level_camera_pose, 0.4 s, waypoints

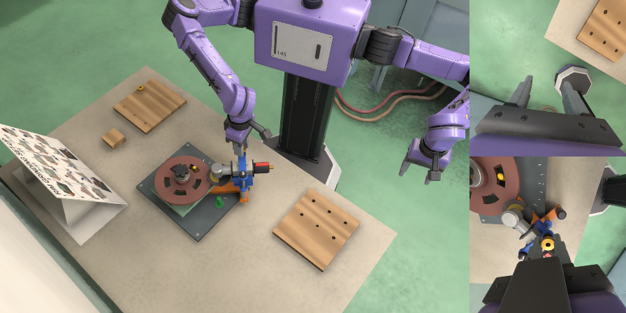R -19 952 687, 0 100 0, 46 0 89, 27. L 468 943 574, 0 100 0, -91 0 42, 59. Base. Camera 1965, -3 82 57, 100 4 0
R495738422500600500546500589027 L617736394500600500409500542059 B500500500

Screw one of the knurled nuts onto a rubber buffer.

R495738422500600500600500501000
